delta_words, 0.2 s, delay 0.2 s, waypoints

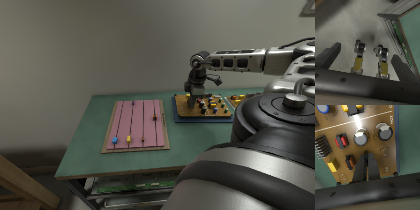R 160 407 496, 0 100 0, 0 0 -100, 6. L -340 252 51, 0 100 0, 64 0 77, 110. Base. Head -50 40. Camera 1275, 0 64 77, 100 0 0

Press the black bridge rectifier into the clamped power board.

R up 3 tipaway 0 open 7 L near 1 B500500500
